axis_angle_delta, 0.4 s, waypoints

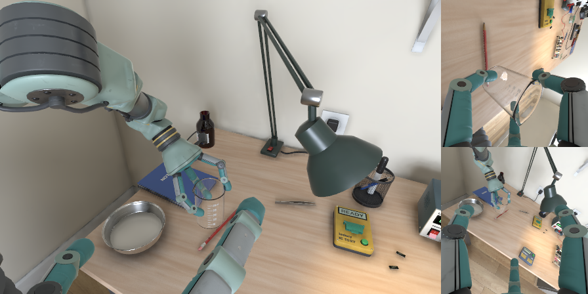R 483 -112 358, 44 79 -44, 84 -53 -11, 142, tips 0 -82 147, 71 41 147, -71 41 147. L 588 196 129, 47 -51 -72, 78 -13 61, 73, tips 0 43 145, 35 -22 146, -43 -25 147. Camera 488 -217 551, 24 79 -56, 96 -29 0

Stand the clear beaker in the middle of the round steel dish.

right position: 0.0 0.0 0.0; rotation: -0.78 -0.40 -0.48 0.1
left position: -11.7 3.1 0.1; rotation: 0.54 0.67 -0.51 1.5; gripper: 5.9; thumb: -0.1 -0.7 -0.1; index: -1.7 0.1 -0.4; middle: 2.2 1.5 -0.5
